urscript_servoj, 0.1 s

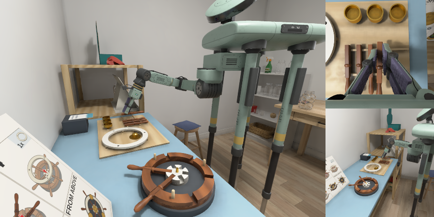R joints 87 85 -77 126 83 -78 -156, 683 -132 877, 45 13 -88, 26 -97 0, 11. Torso joints 610. Base. Camera 577 770 1144, -13 -95 -28, -99 13 0
servoj([1.5169, 1.4896, -1.3370, 2.2056, 1.4481, -1.3570, -2.7204])
rq_move(232)
set_torso([0.610])
set_base([0.000, 0.000, 0.0000])

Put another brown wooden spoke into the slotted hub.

servoj([1.4442, 1.5633, -1.2688, 2.2972, 1.4505, -1.4244, -2.4304])
rq_move(242)
